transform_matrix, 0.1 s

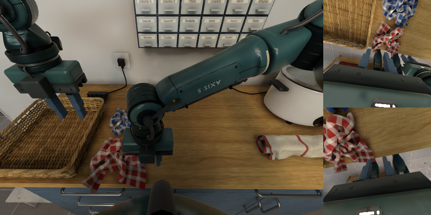R 296 31 993, 1 0 -100, 0 -100 0, 32. L 349 216 1131, 0 0 -100, 1 -100 0, 36. Base. Head 0 42. Camera 113 0 1359, 74 0 -67, 0 -100 0
right matrix: 1.000 0.002 0.006 0.296 0.002 -1.000 0.003 0.031 0.006 -0.003 -1.000 0.993; gripper: 0.032
left matrix: 1.000 0.009 0.003 0.349 0.009 -1.000 -0.001 0.216 0.003 0.001 -1.000 1.131; gripper: 0.036
base: 0.000 0.000 0.000
head: 0.001 0.733

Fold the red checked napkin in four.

right matrix: 1.000 0.002 0.007 0.292 0.002 -1.000 0.007 0.050 0.007 -0.007 -1.000 0.976
left matrix: 1.000 0.009 0.003 0.349 0.009 -1.000 -0.002 0.216 0.003 0.002 -1.000 1.131
